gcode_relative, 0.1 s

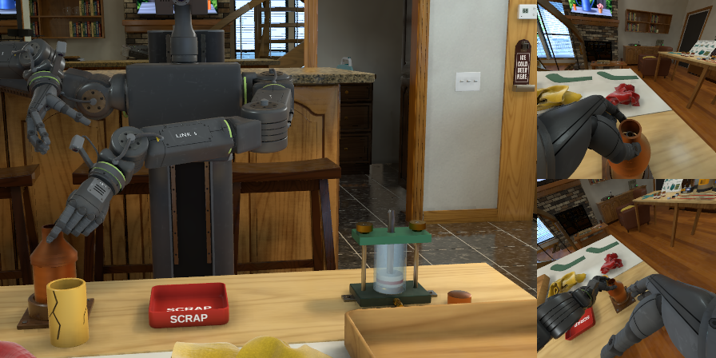R 432 -213 290, 34 70 -62, 72 -62 -31, 81, tips 13 -10 103, 18 89 104, 3 90 105, -11 90 102, -24 88 86. L 628 -202 144, 10 -67 -74, -99 -14 -2, 17, tips 13 -19 104, 13 -59 105, 6 -38 53, -8 -35 47, -18 -35 43. Base. Camera 1762 73 447, -98 7 -19, 8 100 -1

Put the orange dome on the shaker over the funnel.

T2 G91 G1 X0.0 Y-0.1 Z-1.6 A0.0 B0.0 C0.0 S1.8
